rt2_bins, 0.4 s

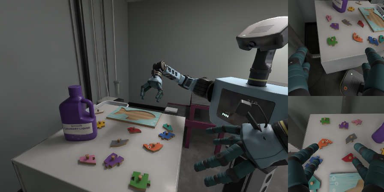R 360 -336 215, 56 50 -66, 68 -73 2, 70, tips 19 -42 131, 19 44 131, -19 44 131, -19 -44 131. L 443 114 232, 34 -69 -64, -85 -52 10, 112, tips 19 66 131, 19 -66 131, -19 -66 131, -19 66 131. Base. Camera 711 276 464, -43 -84 -33, -89 45 2

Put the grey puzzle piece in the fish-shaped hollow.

0 196 143 96 120 141 86 176 128 140 128 128 118 128 128 118 128 128 138 128 128 128 128 128 128 128 0 128 128 128 128 128 128 128 128 128 128 128 128 128 128 128
